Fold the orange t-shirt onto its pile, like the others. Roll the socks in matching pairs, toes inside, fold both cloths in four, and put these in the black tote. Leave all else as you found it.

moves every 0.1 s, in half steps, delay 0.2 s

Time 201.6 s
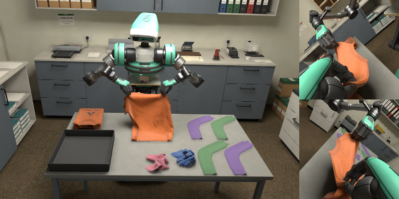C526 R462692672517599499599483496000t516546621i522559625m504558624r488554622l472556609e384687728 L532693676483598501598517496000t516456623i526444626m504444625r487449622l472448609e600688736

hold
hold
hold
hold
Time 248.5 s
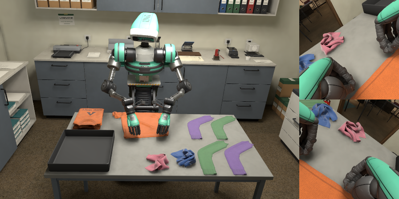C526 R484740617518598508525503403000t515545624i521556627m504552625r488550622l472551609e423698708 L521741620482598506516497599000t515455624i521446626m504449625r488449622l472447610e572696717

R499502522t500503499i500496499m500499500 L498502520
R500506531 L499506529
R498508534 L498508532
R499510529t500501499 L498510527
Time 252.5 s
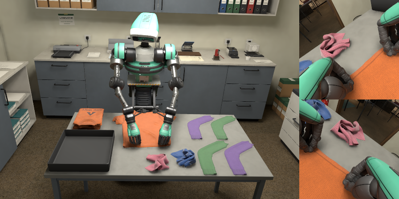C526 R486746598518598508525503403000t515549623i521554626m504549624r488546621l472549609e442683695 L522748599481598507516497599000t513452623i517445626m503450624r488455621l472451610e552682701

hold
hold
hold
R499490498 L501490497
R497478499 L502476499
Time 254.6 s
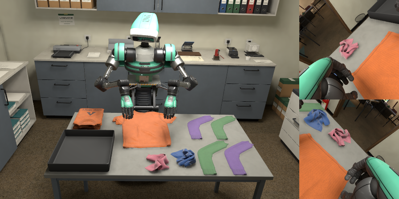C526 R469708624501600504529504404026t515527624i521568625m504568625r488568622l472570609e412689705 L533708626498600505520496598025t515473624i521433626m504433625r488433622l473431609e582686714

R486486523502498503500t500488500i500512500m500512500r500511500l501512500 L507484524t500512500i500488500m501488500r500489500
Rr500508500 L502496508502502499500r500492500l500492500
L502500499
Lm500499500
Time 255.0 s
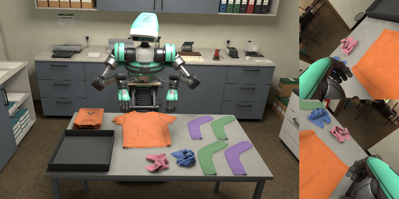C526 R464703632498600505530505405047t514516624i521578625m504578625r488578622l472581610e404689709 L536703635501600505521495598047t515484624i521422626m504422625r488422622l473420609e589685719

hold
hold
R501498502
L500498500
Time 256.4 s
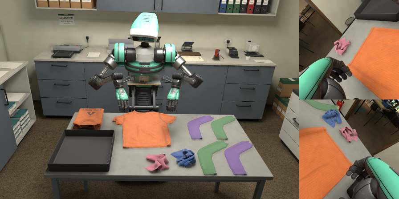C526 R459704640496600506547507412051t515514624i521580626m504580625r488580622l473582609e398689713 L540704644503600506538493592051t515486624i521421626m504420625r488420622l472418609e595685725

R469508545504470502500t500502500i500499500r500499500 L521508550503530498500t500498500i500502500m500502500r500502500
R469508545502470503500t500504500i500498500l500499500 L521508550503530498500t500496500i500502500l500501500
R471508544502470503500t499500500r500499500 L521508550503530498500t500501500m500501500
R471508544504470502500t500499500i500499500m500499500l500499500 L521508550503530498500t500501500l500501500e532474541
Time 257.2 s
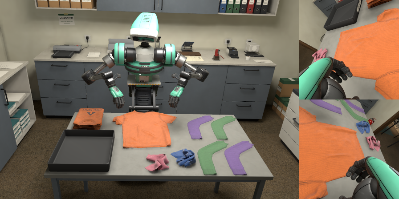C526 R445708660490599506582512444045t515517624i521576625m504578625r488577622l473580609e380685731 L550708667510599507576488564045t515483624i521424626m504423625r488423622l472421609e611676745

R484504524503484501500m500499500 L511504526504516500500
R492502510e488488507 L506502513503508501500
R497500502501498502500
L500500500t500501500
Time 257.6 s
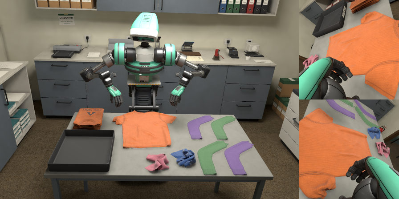C526 R442709666488599506588513455044t515517624i521576625m504576625r488577622l473579609e376682735 L553709673512599507583486554043t515482624i521424626m504423625r488423622l472421609e614672749

R500498500500500500500
R501502502t500501500i500499500l500499500 L499502503m500501500r500501500
R501516509499494498500 L497516514498506501500
R499534517500486496500t500501500r500499500l500499500 L495532526498514504500i500501500m499500500l500501500
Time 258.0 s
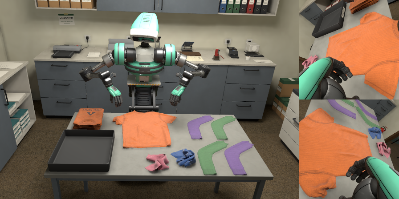C526 R441709666488599506588514455044t515517624i521576625m504576625r488577622l473579609e376681735 L553709673511599508583486553044t515482624i521424626m504423625r488423622l472421609e614672749

R499552524499478494500t500505500i500498500m500498500l500499500 L494550539497522507500t500499500m500501500
R501564528498474492500t500501500i500499500r500498500 L493560546498526508500m501500500r500501500l500501500
R501566528496470490500t500503500i500498500m500499500l500499500 L492564545496528509500t500495500i500503500m500501500l500501500
R499562524496470490500t500499500i500499500l500499500 L494562536496530509500t500498500i500501500m500502500r500502500l500501500
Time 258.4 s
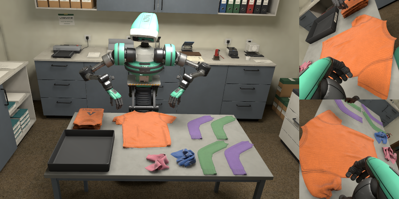C526 R442718670490599504593510466040t515520624i521575625m504575625r488576622l473578609e375682739 L552717680509599505590490543043t515482624i521425626m504424625r488424622l472422609e615670754

R499558517498470489500m500499500l500499500 L495560526496530509500t500497500i500503500l500501500
R500556512499472491500 L497558518498528508500t500501500i500499500m500501500
R500554507499478494500 L499556510499522506500i500499500
R500550504498486497500 L499556506498514504500i500499500
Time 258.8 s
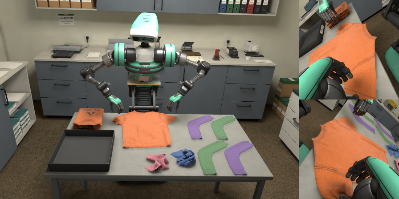C526 R442732674498600500599502490039t515519624i521573625m504574625r488575622l473577609e376685744 L550732687502600501598498520037t515479624i521427626m504426625r488426622l472423609e616671760

R498544501499494498500t500501500 L499550503499506503500
R500538500 L501542502
R500530500 L502532499
R500522500 L500526500
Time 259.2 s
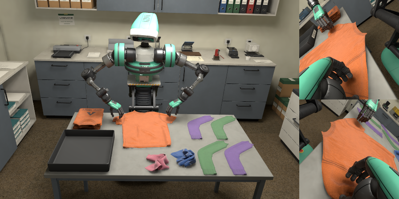C526 R442741675500600500600500496039t515520624i521573625m504574625r488575622l473577609e377688745 L550742688500600500599500514039t515480624i521426626m504426625r488426622l472423609e613677760

R500518500 L500518500
R500514500 L500512500
R500508500 L500508500
hold
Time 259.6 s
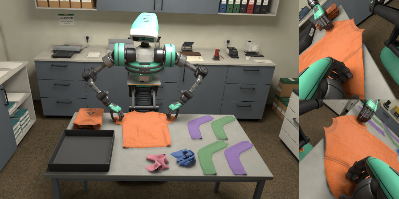C526 R442746675500600500600500496038t515520624i521573625m504574625r488575622l473577609e379690745 L550747688500600501599500514039t515480624i521426626m504426625r488426622l472423609e612680760

hold
Rt500501500i500499500r500495500l500495500 Lt500499500i500501500r500505500l500505500
Rt501509498i500495499m500498499r500493500l500493500 Lt500490499i500506499m500502500r500506500l500507500
Rt501518496i500491498m500495499 Lt501481496i499510498m500505499
Rt501521495i500489498m500494499l500497500 Lt502476494i499513497m500507498r500503499l500503500
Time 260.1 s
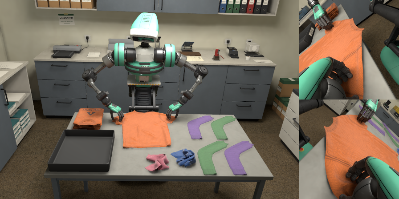C526 R442747675500600500600500496038t515520624i521573625m504573625r488574622l473576609e379690745 L550748688500600500599500514039t515480624i521426626m504426625r488427622l472424609e612680760

Rt502522493i500488497m500493499r500497500l500498500 Lt502478493i500513497m500508498r500504500l500503500
Ri500490498m500493499r500496500l500496500 Lt501488496m500506499r500505500l500504500
Rt501511496i500491498m500493499r500495500l500495500 Lt501492497i500507498m500506499r500505500l500505500
Rt500505499i500493499r500495500l500495500 Lt500496499i499506499m500504500r500505500l500505500
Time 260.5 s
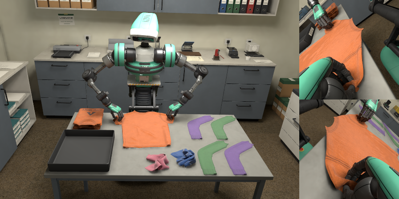C526 R442747675500600500600500496007t517542619i521561623m504567624r488568622l472570609e379690745 L550748688500600500599500514005t517457619i520440623m504433623r488433622l472431609e612680760

Rt501509497i499491498m500495499r500495500l500495500 Lt501492497i499508498m500504500r500504500l500504500
Rt500508497r500496500l500496500 Lm500503500r500503500l500503500
Rt501512495i499488496m500495499r500496500l500496500 Lt501487495i500512497m500505499r500503500l500503500
Rm500495499
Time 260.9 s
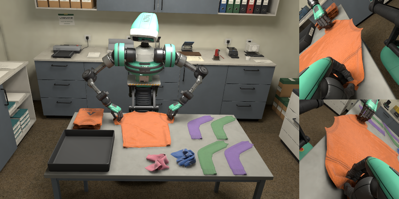C526 R442747675500600500600500496000t517545619i521560624m504561623r488561622l472564609e379690745 L550748688500600500599500514001t517455619i520441623m504439623r488439622l472437609e612680760

Rt501515494i500487496m500495499l500498500 Lt502485494i500513496m500505499r500503500l500503500
Rt502516493i500486495m501494498r500498500l500498500 Lt502484493i499514495m500506499r500503500l500503500
Ri499485495r500498500 Lt502483492i499515495r500503500l501503500
Rt502517492i499484494m500493498r500497500l500498500 Lt502482491i499516494m501506498r500503500l501503500
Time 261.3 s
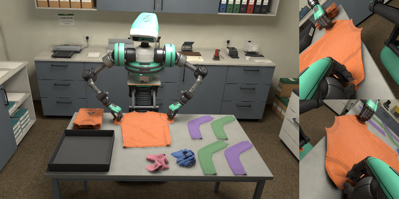C526 R442747675500600500600500496000t517546620i521560625m504559624r488558622l472559609e379690745 L550748688500600500599500514000t517455620i521441625m504442624r488442622l472441609e612680760

Lm501506498
Ri499483494r500498499l500498500 Lt502481491i499517494m501506498r500502499l500502500
Rt501518491m501493497r500498499
L500500500m500507497r500502500
Ri500482493r500498500l501499500 Lt502480490i500518493l500501500
Rt502519491 Lt502479490m500507497
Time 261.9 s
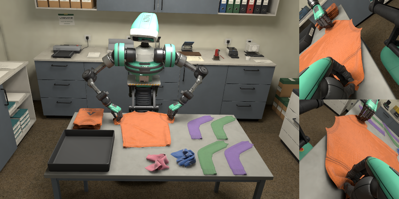C526 R442747675500600500600500496000t517546621i520560625m504557624r488554622l472556609e379690745 L550748688500600500599500514000t516455621i520442625m504444624r488447622l473445610e612680760

Rm500493497 Lr500501500l500501500
Rl500499500
L500500500m501508497r500501500l500501500
Rt501519490r500499500 L497496499
Rm501493497 L490490499i499519493
L482484497t502479489r500501499
L475476497t502478489
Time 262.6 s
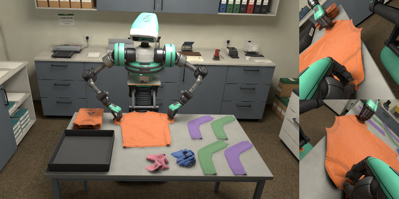C526 R442747675500600500600500496000t517546621i522560626m504557624r488553622l473555610e379690745 L550747688500600500599500514000t517455621i520441626m504444625r488448622l472446610e612680760

L472472496i501519492r500501500l500501500
Ri498481493 L471472494
L469472495
Rt501520490m500492497r500499500l500499500 L469472495
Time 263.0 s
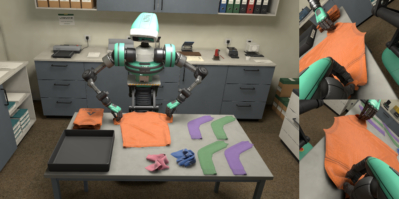C526 R442747675500600500600500496000t518546621i522560626m504557624r488553622l473555610e379690745 L545743687500600500599500514000t516456622i519442626m504444625r488449621l472447610e611681758

L469472495i499519492
Rr500498500 L469472495499500498500
Rl500499500 L467470497m500507497
Ri498481492 L467468497501500497500
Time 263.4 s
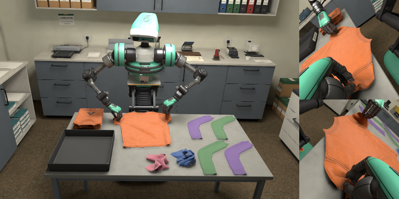C526 R442747675500600500600500496000t517545621i522559626m504556625r488552622l472554610e379690745 L538736686500600500599500514000t517455622i522442626m504445625r488449622l472447610e609684754

L468468494t501477489m500507497
L468468494r500501500
L466468495501500497500l500501500
L467470497t501477488i497520492m501507497
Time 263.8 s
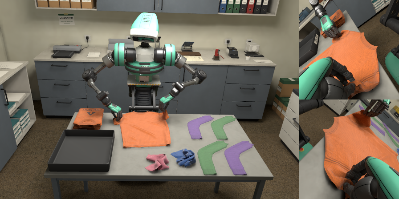C526 R442747675500600500600500496000t517545621i522559626m504556625r488551622l472553610e379690745 L532730685502600500599498514000t518455622i523442626m504446624r488449622l472447610e607686750

L466474495
L468478494499500498500
L466484495501500497500r500501500
L467488497501502497500
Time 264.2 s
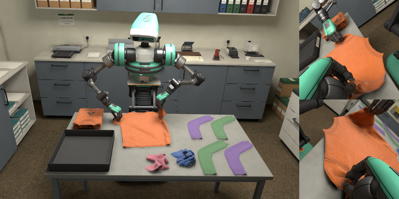C526 R442747675500600500600500496000t517545621i522559626m504556625r488551622l472553610e379690745 L525724684503600501599497514000t517455622i522442626m504446625r488450622l472448610e603689744

L466496495501502494500
L466506495501500490500i498521492
L465514496502500487500
L465520496502500487500t501476488l500501500
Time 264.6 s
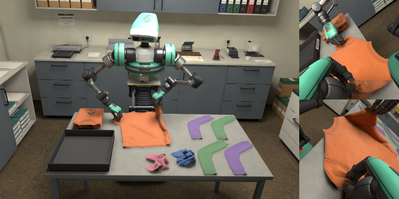C526 R442747675500600500600500496000t517545621i522559626m504556625r488551622l472553610e379690745 L518722683506600501599494513000t517455622i522442626m504447625r488451622l472448610e598692738

L465526493502500487500m500507497
L466530495500500488500
L465530496500500488500r500501500
L465530496502500487500t501476488l500501500
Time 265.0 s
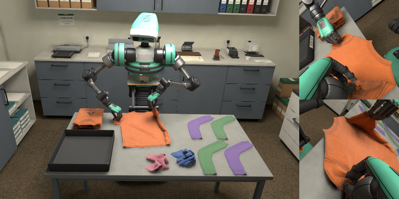C526 R442747675500600500600500496000t517545621i522559626m504556625r488551622l472553610e379690745 L510727682517598503598483513000t518455622i527443627m504448624r488451622l472449610e589696730

L466528495502500487500
L466526495502500487500m501506497
L467526497502500487500
L467526497502500487500
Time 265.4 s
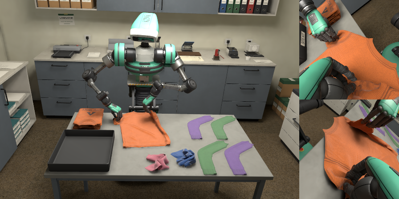C526 R442747675500600500600500496000t517545621i522559626m504556625r488551622l472553610e379690745 L504733681525597503596474513000t519455622i527443627m504448624r488452622l472450610e582698726

L467526497502500487500t500476487
L466528495501500486500
L472526496502500487500
L479518496502500492500
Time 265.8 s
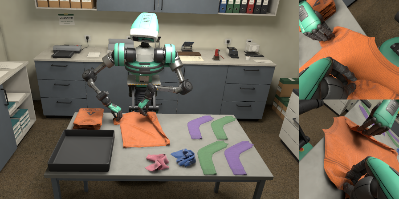C526 R442747675500600500600500496000t517545621i522559626m504556625r488551622l472553610e379690745 L496739680536593505592464513000t519455623i527443627m504448624r488452622l472450610e571699719

L487510498501500494500
hold
hold
hold
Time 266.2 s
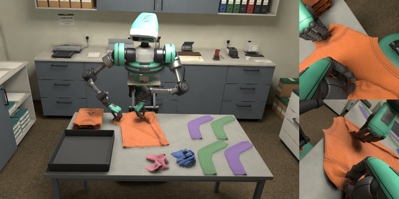C526 R442747675500600500600500496000t517545621i522559626m504556625r488551622l472553610e379690745 L493743680542591506590458512000t519455623i527443627m504448624r488452622l472450610e566699717

hold
hold
Lt500478489i492518492r500499500l500499500
Lt498489495i493512495m500502499r500496500l500496500
Lt498503501i496505498m500497501r500493500l500494500
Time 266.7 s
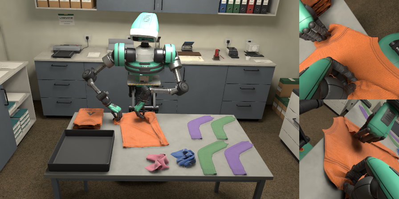C526 R442747675500600500600500496000t517545621i522559626m504556625r488551622l472553610e379690745 L493743680542591506590458512000t518455623i527443627m504448624r488452622l472450610e566699717

L500500500t498508502i500503498m500496501r500493500l500493500
Lt497509502m500496501l500495500
Lt497507501i499502498m500497500
Lt499505500i499497500m500496500r500496500l500496500
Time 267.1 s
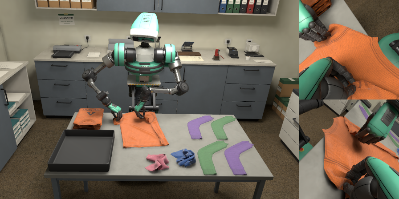C526 R442747675500600500600500496000t517545621i522559626m504556625r488551622l472553610e379690745 L493743680542591506590458512002t516461624i522444625m504444625r488444622l472443609e566699717

hold
Lt501501500i500497501
hold
L497500499t500503500i500497500m500497500r500497500l500496500
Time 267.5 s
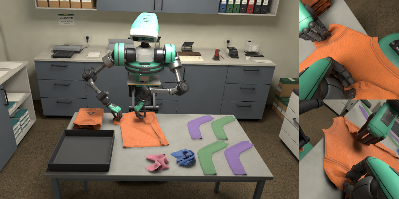C526 R442747675500600500600500496000t517545621i522559626m504556625r488551622l472553610e379690745 L493743680542591506590458512010t515466624i521441625m504441625r488441622l472439609e566699717

Li500497500
L497498499t500505500i500495500m500495500r500495500l500495500
L496498500i500496500r500496500l500496500
L496498500t500504500i500495500m500496500r500495500l500496500
L496498500t500504500i500496500m500496500r500496500l500496500
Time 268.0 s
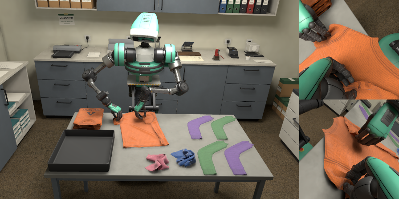C526 R442747675500600500600500496000t517545621i522559626m504556625r488551622l472553610e379690745 L492743680542591506590458512016t515469624i521438625m504437625r488437622l472435609e566699717

L496494500t500504500i500496500m500496500r500496500l500496500
L494486499t500504500i500496500m500496500r500496500l500496500
L492470498t500504500i500496500m500496500r500496500l500496500
L489454497
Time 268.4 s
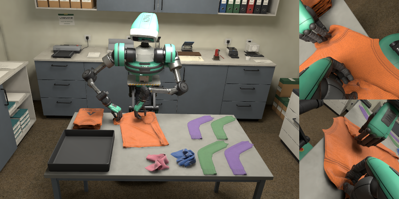C526 R442747675500600500600500496000t517545621i522559626m504556625r488551622l472553610e379690745 L492742680542591506590458512026t515474624i521432625m504432625r488432622l472430609e565699717

L493446497498496501500t500503500i500498500m500497500r500498500l500497500
L497446495498488504500
R500500500 L506450494495482508500i500499500r500499500
L513454490495476510500i500499500r500499500
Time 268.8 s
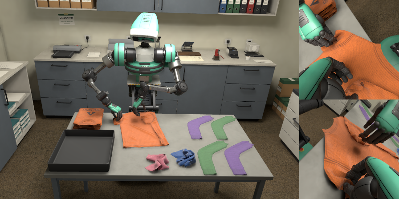C526 R442747675500600500600500496000t517545621i522559626m504556625r488551622l472553610e379690745 L490732679541591506590458515035t514478624i521428625m504428625r488428622l472425609e564697714

L520456487495472510500t501501500i500499500r500499500
L527456483495472510500
L534456479492472510500t500501500i500499500r500499500l500499500
L539456476492472510500t500501500
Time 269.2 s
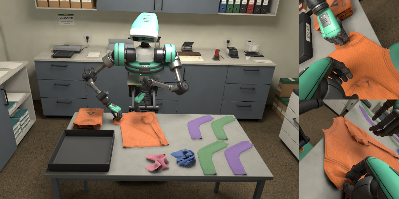C526 R442747675500600500600500496000t517545621i522559626m504556625r488551622l472553610e379690745 L492723677534594509589465530037t515479624i521427625m504427625r488427622l472425609e567697715

L547456473493472511500m500499500
L552456470495472510500
L558458469495472510500t500501500
L563460466493472511500
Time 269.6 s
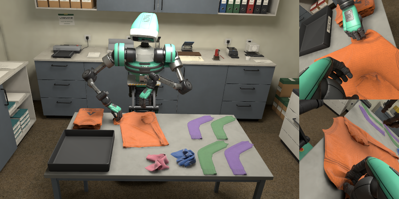C526 R442747675500600500600500496000t517545621i522559626m504556625r488551622l472553610e379690745 L500714672524597509583475550038t515480624i521426625m504427625r488426622l472424610e574696717

L570460462492472510500i500499500m500499500r500499500l500499500
L578460459494472509500
L584460458495472510500t500501500
L589462455493470511500
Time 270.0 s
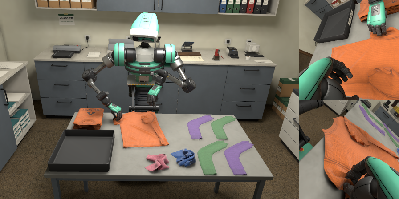C526 R442747675500600500600500496000t517545621i522559626m504556625r488551622l472553610e379690745 L513705665514599508572484568040t515480624i521426625m504426625r488426622l472424610e582694721

L581466460494474509500
L563476469494482506500
L540486480498490504500
hold
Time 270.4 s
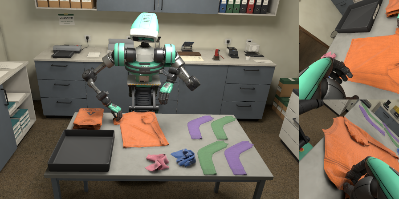C526 R442747675500600500600500496000t517545621i522559626m504556625r488551622l472553610e379690745 L532696654504600505556493583041t515481624i521425625m504425625r488425622l472423610e592690726

L503498498499498498500
hold
hold
L488510512500508500500t500499500i500501500m500501500r500501500l500501500
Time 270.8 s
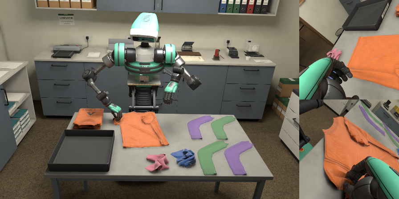C526 R442747675500600500600500496000t517545621i522559626m504556625r488551622l472553610e379690745 L536695653503600505553495584041t515481624i521425625m504425625r488425622l472423610e592689726

L477522524500516500500t500497500i500503500m500503500r500503500l500502500
L469534533499524503500t500496500i500502500m500501500l500503500
L463542539499528503500t501489498i500506499m500503499r500505500l500505500
L460544541498530501500t500497500i500504500m500504500l500503500
